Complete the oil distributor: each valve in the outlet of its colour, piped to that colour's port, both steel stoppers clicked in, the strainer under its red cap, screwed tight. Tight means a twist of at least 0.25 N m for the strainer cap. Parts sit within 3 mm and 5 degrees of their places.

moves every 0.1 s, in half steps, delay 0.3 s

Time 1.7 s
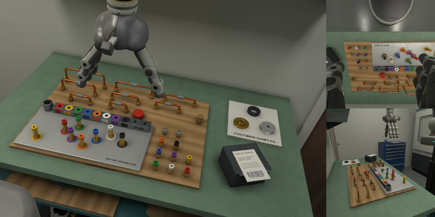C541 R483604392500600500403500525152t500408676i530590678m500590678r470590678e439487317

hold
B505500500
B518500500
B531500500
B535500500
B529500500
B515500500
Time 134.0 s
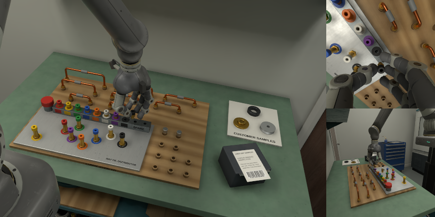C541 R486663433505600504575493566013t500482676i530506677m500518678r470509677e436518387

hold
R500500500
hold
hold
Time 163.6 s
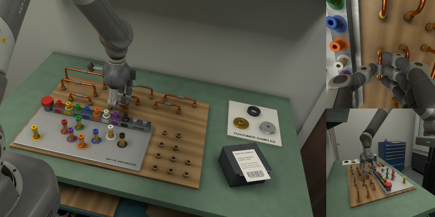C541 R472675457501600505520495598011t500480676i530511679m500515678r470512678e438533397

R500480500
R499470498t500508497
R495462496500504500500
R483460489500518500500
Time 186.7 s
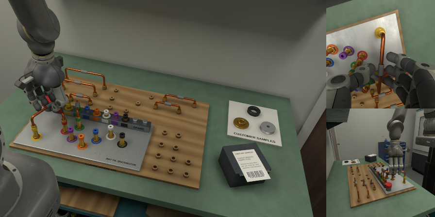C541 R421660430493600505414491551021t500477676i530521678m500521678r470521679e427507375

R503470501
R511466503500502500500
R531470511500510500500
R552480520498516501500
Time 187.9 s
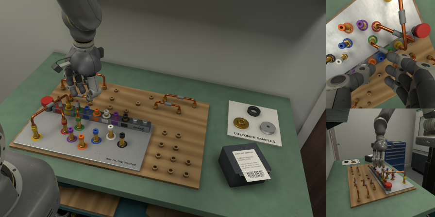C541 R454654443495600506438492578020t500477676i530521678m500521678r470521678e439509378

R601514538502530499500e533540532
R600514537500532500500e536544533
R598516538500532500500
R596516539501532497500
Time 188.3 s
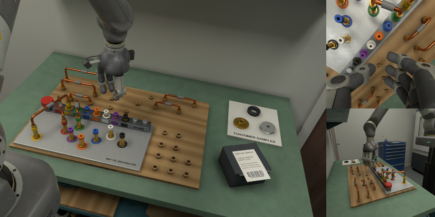C541 R476658451497600506458493591020t500477676i530521678m500521678r470521678e446518386

R599514539501532497500
R598514538500530500500
R598514538500530500500
R598514538502532499500
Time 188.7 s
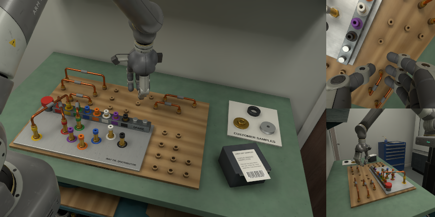C541 R498661460499600506482494598020t500477676i530521678m500521678r470521678e455530393

R594514538502530499500
R584514534502526499500
R570516528502522499500
R552518520502516499500
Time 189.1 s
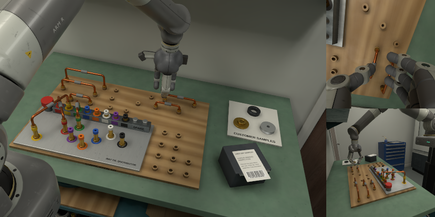C541 R519664468500600505506495600020t500477676i530521678m500521678r470521678e465547398

R532518512502510499500
R515516506
R504508503502502499500
hold
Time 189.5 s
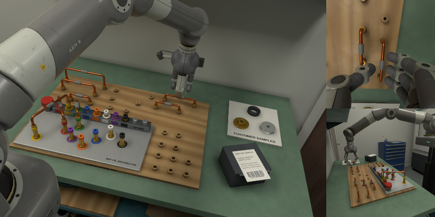C541 R531668473500600505519495598020t500477676i530521678m500521678r470521678e473561399

hold
R500500500
R500502500
R500508500
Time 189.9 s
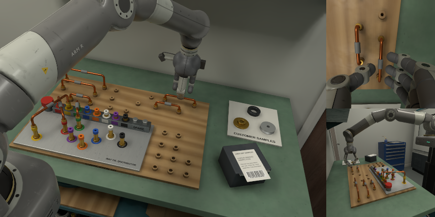C541 R532669473501600505520495598020t500477676i530521678m500521678r470521678e474562399

R498514501
R498518501
R498520501
R500520500
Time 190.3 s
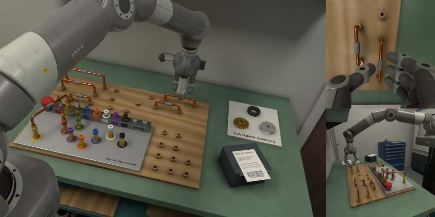C541 R532671473501600505520495598020t500477676i530521678m500521678r470521678e474563399

R502516499
hold
hold
Rt500504500i500496500m500497500r500497500
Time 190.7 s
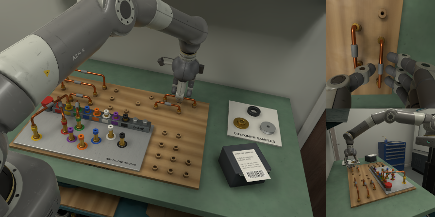C541 R532675474501600505520495598020t500477676i530521678m500521678r470521678e474565399

Rt500505500i500495500m500496500r500496500
Ri500495500
R500500500t500505500i500495500m500496500r500496500
Rt500505500i500495500m500496500r500496500
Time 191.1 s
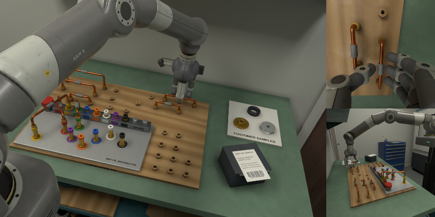C541 R532675474501600505520494598016t500479676i530519678m500519678r470519678e474566400

Ri500495500r500496500
Rt500499500i500495500m500501500r500496500
Ri500499500r500496500
Rt500503499i500499499m500499500r500500499
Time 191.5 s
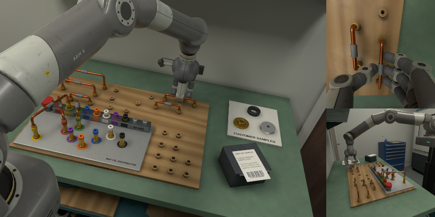C541 R532675474501600505520494598010t500483676i530514678m500516678r470515678e474566400

Rt500508497i500498498m500496499r500499499
Rt500512496i500496498m500494499r500498499
Ri500495498m500495498r500496499
Ri500494498m500495498
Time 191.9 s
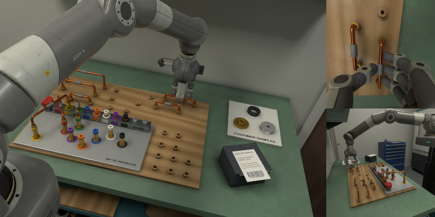C541 R532675474501600505520494598011t500482676i530513678m500516678r470513678e474566400

R500492500r500495498
R500482500
R497470499
R493464495500502500500
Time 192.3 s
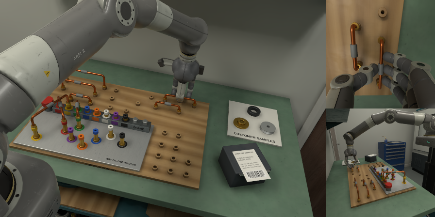C541 R532675474501600505520495598008t500484676i530513678m500516678r470514678e474566399

R477462487500508500500
R460466476500514500500
R439468467499520498500e438424500
R425470459497526499500e427422496
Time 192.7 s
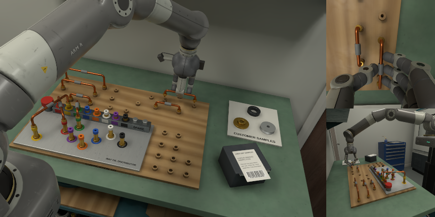C541 R530668472501600506522494597008t500484676i530513678m500516678r470513678e471557399

R415476453498528501500e426424490
R413484449498530501500
R412490448498532501500
R410490451498532501500
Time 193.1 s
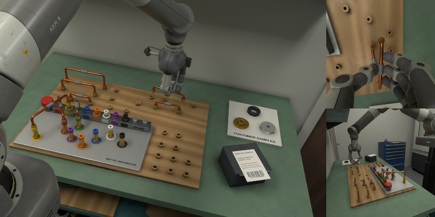C541 R516662465502600506537494593008t500484676i530513678m500516678r470513678e461544398

R411492450498530501500
R410492449498530501500
R410492449498532501500
R411492450498530501500
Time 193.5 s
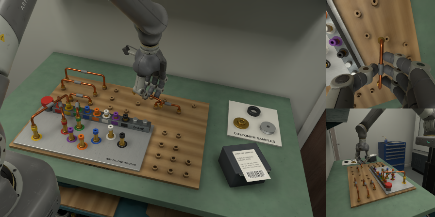C541 R494659452503600505561494579008t500484676i530513678m500516678r470513678e441527393

R411492450498530501500
R413492449498530501500e426474470
R417492452498528501500
R422494458498526501500
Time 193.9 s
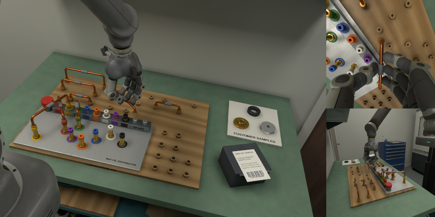C541 R477658442504600505576494565008t500484676i530513678m500516678r470513678e430520388

R438500466497522499500
R453506473498516501500
R470512482498510501500
R486514492498506501500
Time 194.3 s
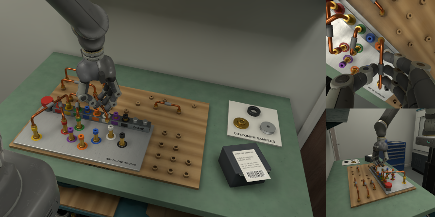C541 R458656431505600503589494545008t500484676i530513678m500516678r470513678e412513379

R495510496
R497502499
hold
hold
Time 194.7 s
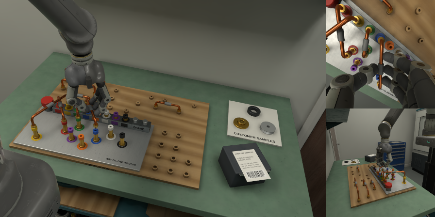C541 R453659429505600502591495540008t500484676i530513678m500516678r470513678e410514379

R500504500501502497500
R497508499503504496500i500496499m500494498
R497510499
R500508500
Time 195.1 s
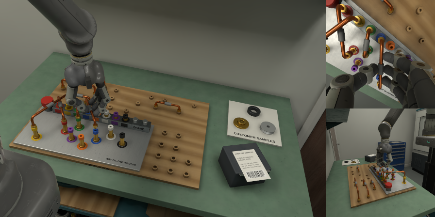C541 R453659429505600502591495540008t500484676i530513678m500516678r470513678e410514378

R503508501
R500508500
hold
hold
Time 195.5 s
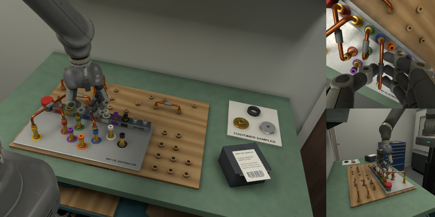C541 R453661429506600503592493539008t500484676i530513678m500516678r470513678e409515379

hold
R500498500
R500492500
R499486498
R501484497
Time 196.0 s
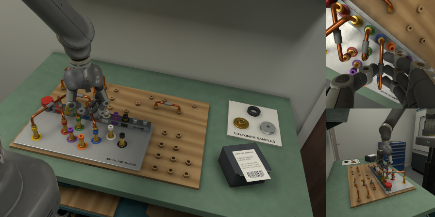C541 R453662429506600503592493539008t500484676i530513678m500516678r470513678e409515380

R502488499503500501500
R501492502504498503500
R500496500502498504500
R502498499502500504500
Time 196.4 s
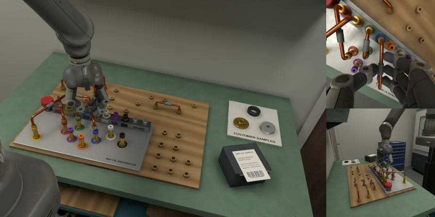C541 R453659428506600503592493539008t500484676i530513678m500516678r470513678e409513378

hold
hold
hold
R500506500499500498500
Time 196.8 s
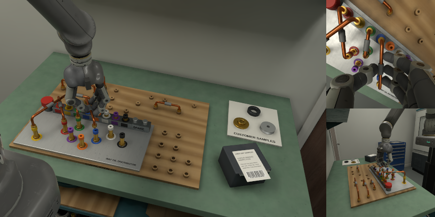C541 R453658429504600505592494539008t500484676i530513678m500516678r470513678e411512377

R500514500499500494500
R500514500
R500510500
R502508499
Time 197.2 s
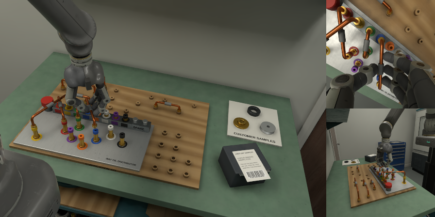C541 R453659428504600505592494539008t500484676i530513678m500516678r470513678e411512377

R500508500
hold
hold
hold
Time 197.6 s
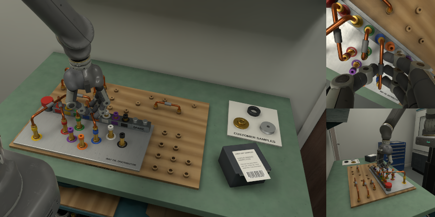C541 R453662428507600505592492539008t500484676i530513678m500516678r470513678e410514379

hold
R500502500
R500506500
R502506499
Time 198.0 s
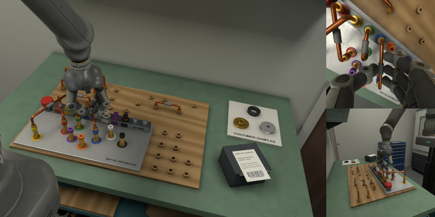C541 R453662429507600505592492539008t500484676i530513678m500516678r470513678e410515379

R502504499t500506498m500495499r500497499
Rt500502499i500499499m500498499r500499499
Rt500499500i500501500m500501500r500501500
R500500500t500498500i500502500m500502500r500502500
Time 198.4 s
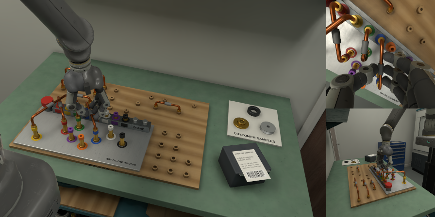C541 R453663429507600505592492539008t500484676i530513678m500516678r470513678e410515380

Rt500497500i500504500m500504500r500504500
Rt500496500i500505500m500505500r500505500
Rt500495500i500506500r500505500
Rm500502500
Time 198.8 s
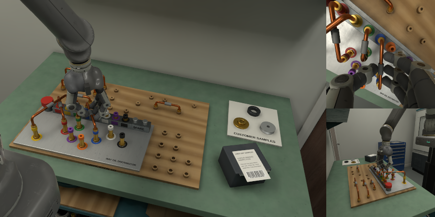C541 R453663429507600505592492539012t500482676i530515678m500517678r470515678e410515380

hold
hold
hold
R500492500
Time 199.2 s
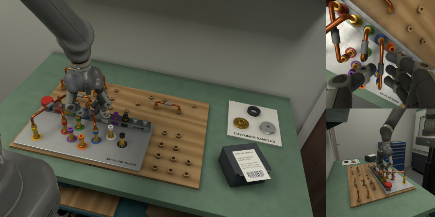C541 R453663429507600505592492539020t500478676i530520678m500521678r470520678e410515380

R500482500
R498470501500498500500
R497464506500496500500
R489470522501488497500
R482478542502476495500
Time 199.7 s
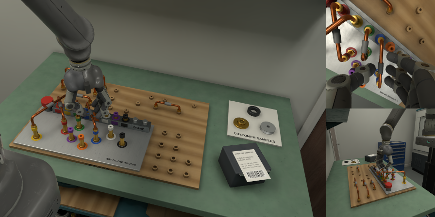C541 R453661429507600505592492539021t500477676i530521678m500521678r470520678e410514379

R471486564503466494500
R465494578503458494500
R463502586504452491500
R460510590509450491500
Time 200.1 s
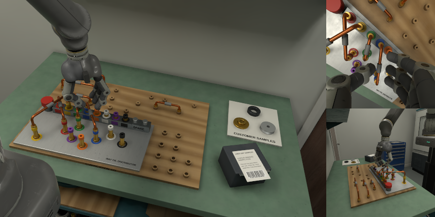C541 R450654435508599507585489551021t500477676i530521678m500521678r470520678e407512376

R457518592510448492500
R460522590511450494500
R465522585511452494500e511534533
R467520577510456497500
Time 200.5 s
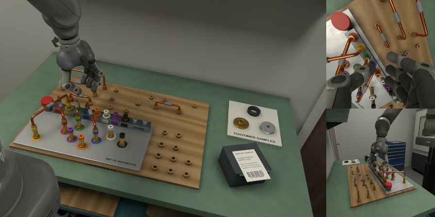C541 R441656455511598515560482578021t500477676i530521678m500521678r470520678e406519382

R473518563508466498500
R482518546508474498500
R489520526506484499500
R495516512503494501500
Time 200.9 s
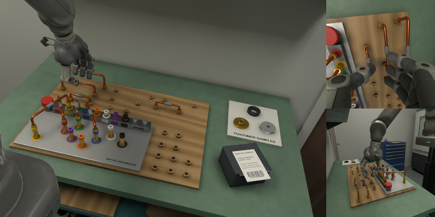C541 R434660472508597523532476592021t500477676i530521678m500521678r470520678e408524387

R497510504501498502500
hold
hold
hold
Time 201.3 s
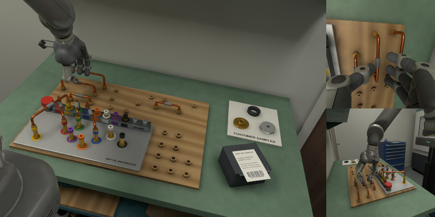C541 R431664479506596526519473594021t500477676i530521678m500521678r470520678e410529391

R500508500
R499516498
R499522498
R500524500
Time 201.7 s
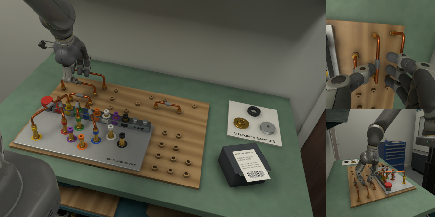C541 R431664479505596527519473594021t500477676i530521678m500521678r470520678e411529391

R500522500
R500516500t500505500i500495500m500495500r500497501
R500508500i500494500r500496501
Rt500505500m500495500r500496500
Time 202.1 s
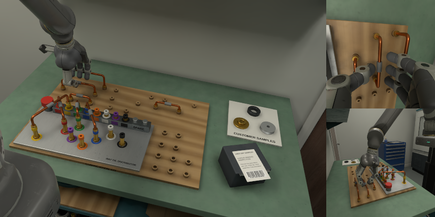C541 R431669479505596527519473594021t500477676i530521678m500521678r470520678e411531393

Rt500506500i500494500m500494500r500494500
Rt500505500i500494500m500495500r500494500
Rt500501500i500494500m500499500
Ri500499499r500494499
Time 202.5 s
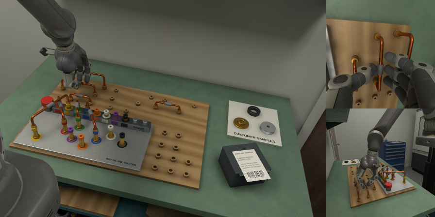C541 R431671479505596527519473594012t500481676i530516678m500517678r470517678e411533394

Rt500504499i500498499m500497499r500498499
Rt500509497i500496498m500495498r500498499
Rt500512495i500494498m500493498r500496498
Rt500512495r500495498
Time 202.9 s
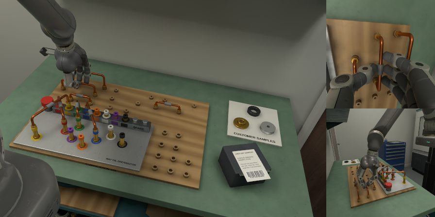C541 R431671479505596527519473594011t500482677i530512679m500515679r470512679e411533394

R500490500i500494498
R500480500
R501468497
R502460492500504500500
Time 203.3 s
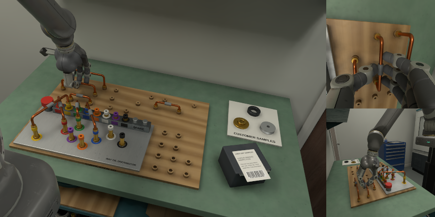C541 R431671479505596527519473594008t500483676i530512678m500515679r470512678e411533394

R508458477500518500500
R515460460500532500500
R519456444500546500500
R524450432500558500500
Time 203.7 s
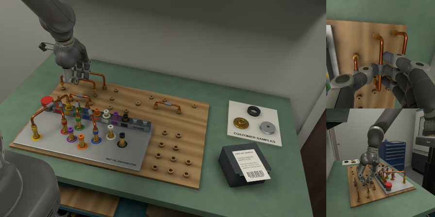C541 R431664477506596527522472594008t500484676i530512678m500515679r470512678e409527390

R528446426499564498500
R529448425497566499500e427486446
R530458422497568499500
R530472422499568498500
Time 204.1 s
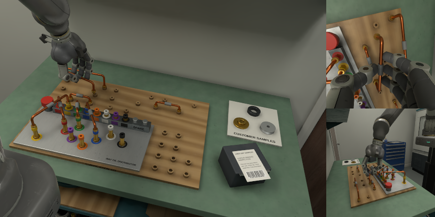C541 R436653464515596524555472579008t500484676i530512678m500515679r470512678e398519379

R531492424499566498500
R531510424497566499500
R532522425497566499500
R530524429497562499500
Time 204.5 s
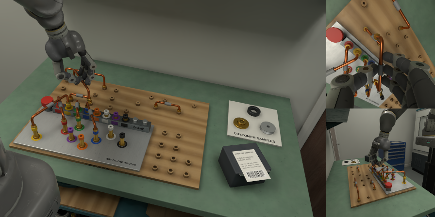C541 R442646449523596515584472547008t500484676i530512678m500515679r470512678e388518371

R524526439497552499500
R518524454499538498500
R512522473499524498500
R507518487498512501500
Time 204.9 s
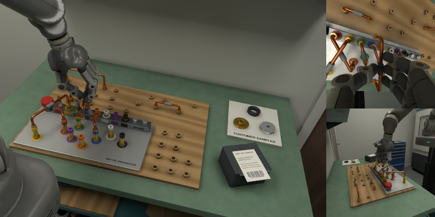C541 R449649432527596501596473501008t500484676i530512678m500515679r470512678e381523370

R504510495
hold
hold
hold
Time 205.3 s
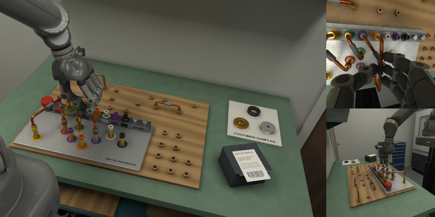C541 R452654425527596495594473481008t500484676i530512678m500515679r470512678e379527372

R497506499501500493500
R497510499500500488500
R496510500
R498510501
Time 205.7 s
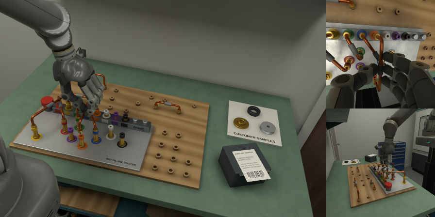C541 R452655425527596495594472481008t500484676i530512678m500515679r470512678e377529372

R503510501
R502508499
hold
hold
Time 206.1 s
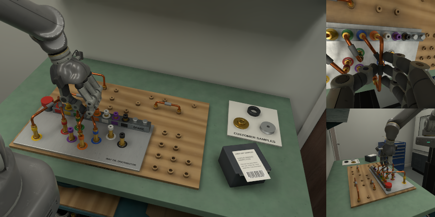C541 R452657425532595495593468481008t500484676i530512678m500515679r470512678e375532373

R500500500
hold
hold
R500504500
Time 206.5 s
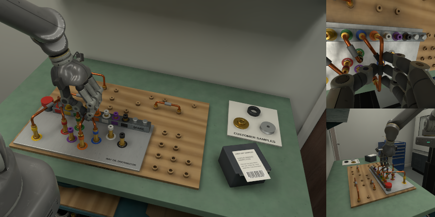C541 R452658425531595495593468481008t500484676i530512679m500515679r470512678e375532373

R500506500
R500506500
R500506500t500508497i500495498m500494498
Rt500503499i500498499m500498499r500498499
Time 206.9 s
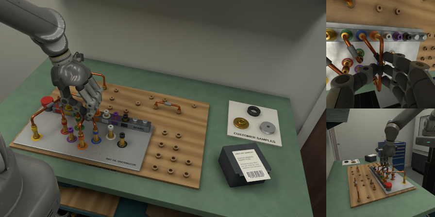C541 R451658425531595495593468481008t500484676i530512679m500515679r470512678e375532373

Rt500499500i500501500m500501500r500501500
Rt500498500i500502500m500502500r500502500
Rt500497500i500503500m500503500r500504500
Rt500496500i500504500m500504500r500504500
